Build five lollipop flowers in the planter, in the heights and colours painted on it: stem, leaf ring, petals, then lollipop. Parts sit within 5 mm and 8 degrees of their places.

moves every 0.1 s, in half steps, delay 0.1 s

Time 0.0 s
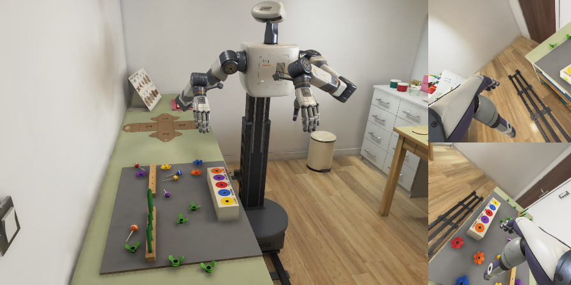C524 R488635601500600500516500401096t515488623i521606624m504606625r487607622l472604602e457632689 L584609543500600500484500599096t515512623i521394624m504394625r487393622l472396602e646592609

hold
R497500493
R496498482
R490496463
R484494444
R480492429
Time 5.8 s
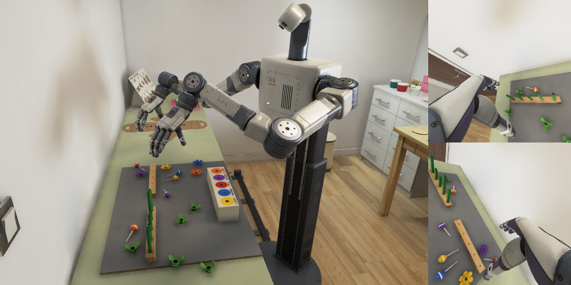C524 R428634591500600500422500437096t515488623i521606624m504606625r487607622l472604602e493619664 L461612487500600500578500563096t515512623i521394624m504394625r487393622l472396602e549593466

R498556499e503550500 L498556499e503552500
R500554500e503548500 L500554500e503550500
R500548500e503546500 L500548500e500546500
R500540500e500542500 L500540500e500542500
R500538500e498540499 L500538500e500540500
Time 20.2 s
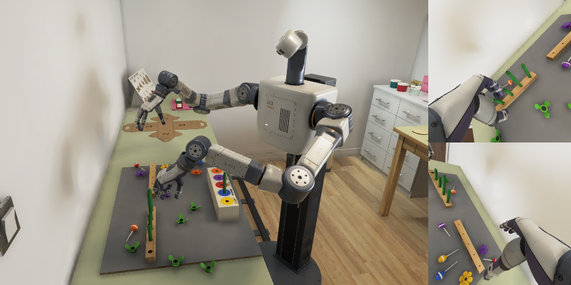C524 R427631590500600500422500437096t515488623i521606624m504606625r487607622l472604602e483628664 L458657483499600500600501497031t515476624i523430625m507430625r490460566l478461559e562629460

L432542441497476500500
L443550452499480502500
L463548469499486502500
L480540483499490502500
L492528494
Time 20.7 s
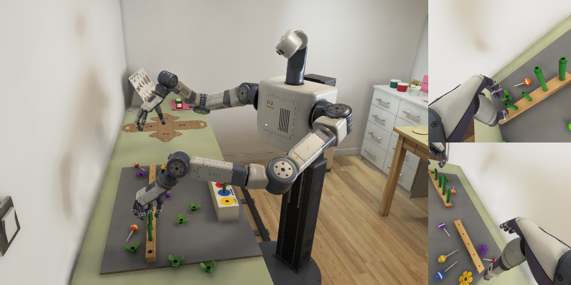C524 R427632590500600500422500437096t515488623i521606624m504606625r487607622l472604602e483628664 L444667470500600500599500515031t515476624i523430625m507430625r490460566l478461559e551627469

L498520499500498500500
L500514500
L499510502
hold
hold
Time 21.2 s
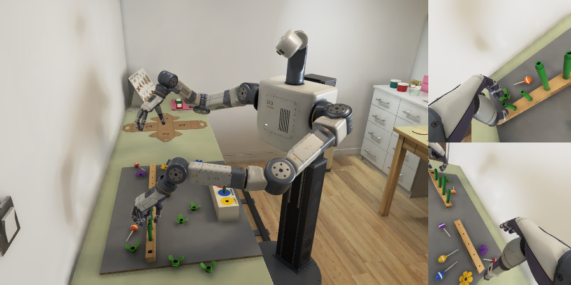C524 R427631590500600500422500437096t515488623i521606624m504606625r487607622l472604602e483628664 L444672470500600500599500516031t515476624i523430625m507430625r490460566l478461559e550628471

hold
L500514500t500496500i500504500m500505500
L500530500
L502542501t500496500i500504500m500505500
L500542500t500497500i500504500m500505500
L500534500499500502500t500497500i500504500m500505500
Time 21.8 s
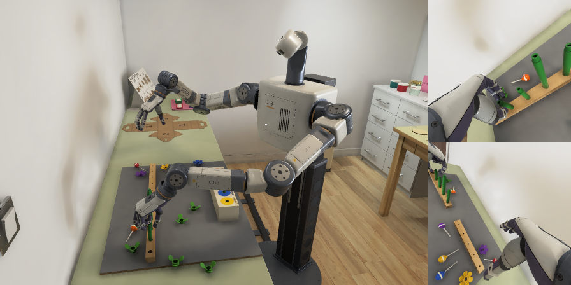C524 R427631590500600500422500437096t515488623i521606624m504606625r487607622l472604602e483628664 L444678470500600500599500516022t515472624i523434625m507435625r490460566l478461559e550631472

L500526500t500497500i500504500m500505500
L500516500t500497500i500505500m500505500
L500508500t500497500i500504500m500505500
Lt500496500i500505500m500506500
Li500505500m500506500
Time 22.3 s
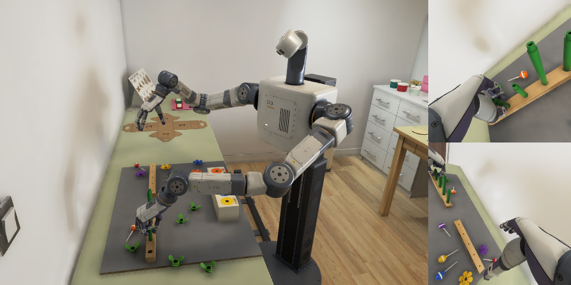C524 R427631590500600500422500437096t515488623i521606624m504606625r487607622l472604602e483628664 L444683470499600499599501516011t515468624i523441625m507443626r490460566l478461559e550633474

Lt499501500i500505500m500500499
Li500505500
Lt500498500i500504500m500502499
Lt500493499i500501499m499505499r500500499
Lt501491498i499501499m499506499r500500497l501500498
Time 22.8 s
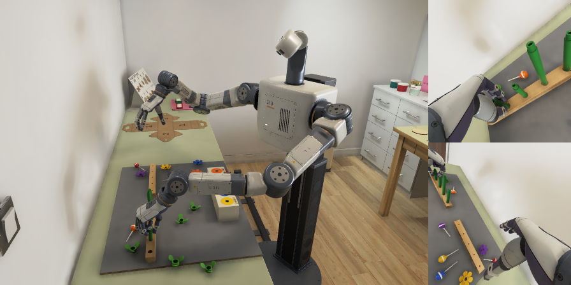C524 R427631590500600500422500437096t515488623i521606624m504606625r487607622l472604602e483628664 L444683470499600499599501516008t515469625i524447626m507444625r490460566l478461559e550633474

Lt500494498i500499499
Lr500500497l501500497
Lt499496499r500499498
Lt499495499m500505497r500499498l500499498
Lr500499498
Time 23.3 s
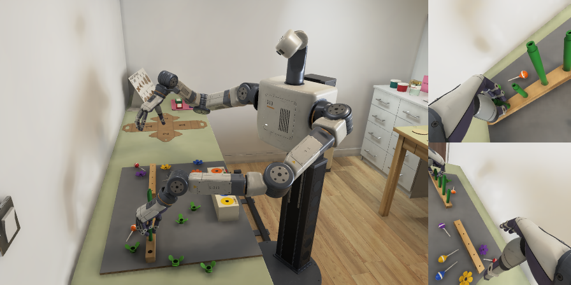C524 R427631590500600500422500437096t515488623i521606624m504606625r487607622l472604602e483628664 L444683470499600499599501516006t516467624i524447624m506445626r490460562l479461556e550633474

L500498500r500499498l500499499
L500490500i500501500l500500499
L500478500t499494498m500505498l500500499
L500466500r500500499e497480488
L501456498
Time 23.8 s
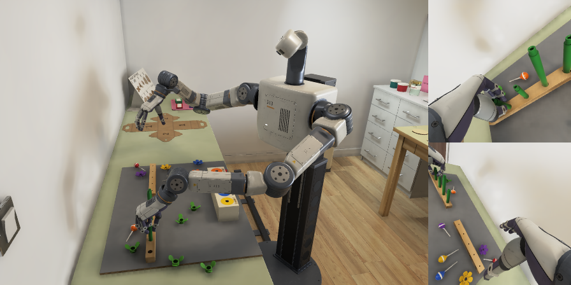C524 R427631590500600500422500437096t515488623i521606624m504606625r487607622l472604602e483628664 L444680470499600500599501516006t516467624i524447625m506445626r490459560l478460554e551633473

L503448502500504500500
L511446508501510498500
L527446517500516500500
L546450528500524500500
L566456542500530500500
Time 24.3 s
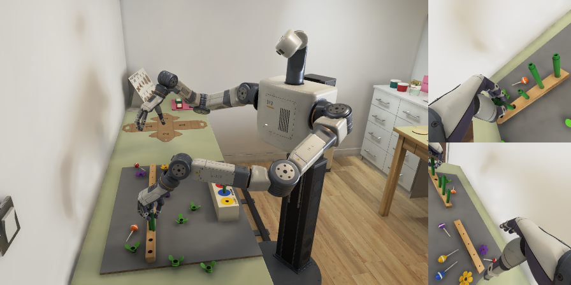C524 R427632591500600500422500437096t515488623i521606624m504606625r487607622l472604602e483628664 L447667472499600499600501508006t516467624i524447625m507445626r490459559l478460554e553628468

L578462549501534498500t498494499m499507497
L585472554501536498500t498493498r499499499l500499499
L585478554501536498500i499501500r499499498l500499498e553508464
L582486554501536498500t499492498e549506469
L580488553501536498500r500499498
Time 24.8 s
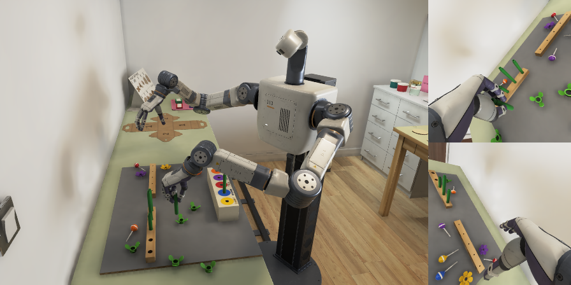C524 R427631590500600500422500437096t515488623i521606624m504606625r487607622l472604602e483628664 L467658485499600499598501478005t515467624i523448625m506445626r490458558l478459553e566631458

L582492554501538498500i500501499
L583494552501538498500
L581498551501536498500
L583500555501536498500
L585502556501536498500
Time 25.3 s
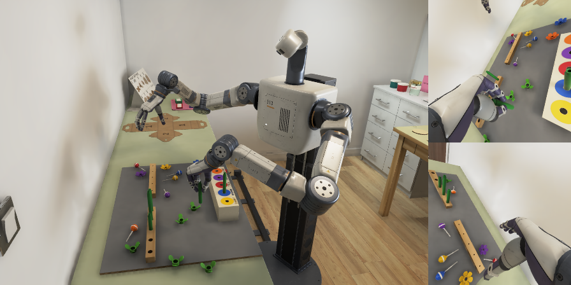C524 R427631590500600500422500437096t515488623i521606624m504606625r487607622l472604602e483628664 L488656499499600499585501448005t515467624i523448624m506445626r490457557l478459552e578633452

L587506558501536498500
L586514555501536498500
L574518548501530498500
L553520536502522497500
L530518519501512498500
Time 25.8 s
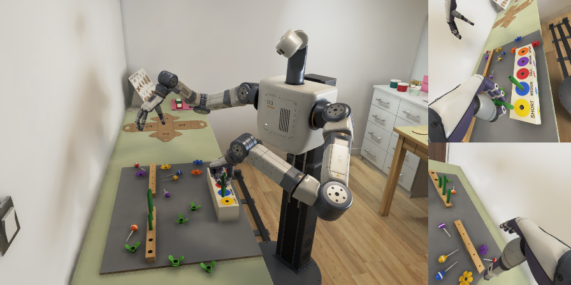C524 R427631590500600500422500437096t515488623i521606624m504606625r487607622l472604602e483628664 L509659512499600500567500426005t515467624i523448624m506445626r490457557l478459552e588637450

L513516509501506498500t498495499i500499501m500506497
L505512504r500500501l501500501
L500510500r500501501
L500510500t499495499m500505498r500501502l501501502
L500508500r500501502
